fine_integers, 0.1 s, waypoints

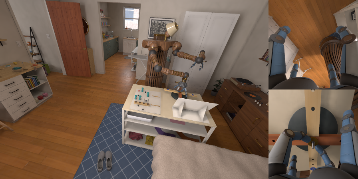R 635 -4 887, -1 0 -100, -8 100 0, 29, tips 0 -25 162, 129 0 171, 0 23 162, -120 0 176. L 250 667 1079, 0 0 -100, 95 -31 0, 195, tips 0 110 179, 110 0 179, 0 -110 179, -110 0 179. Base. Camera 1699 -1247 1790, -78 34 -53, 37 93 6
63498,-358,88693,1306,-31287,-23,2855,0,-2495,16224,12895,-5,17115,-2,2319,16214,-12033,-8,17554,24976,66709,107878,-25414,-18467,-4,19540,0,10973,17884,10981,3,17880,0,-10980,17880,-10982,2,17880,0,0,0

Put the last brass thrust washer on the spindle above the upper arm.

63503,-351,88730,1317,-31380,21,3076,0,-2639,16226,12873,0,17137,-2,2480,16237,-12163,-7,17491,24986,66642,107917,-25403,-18462,-16,19540,0,10973,17884,10980,3,17880,-1,-10981,17880,-10984,2,17878,32,-49,6
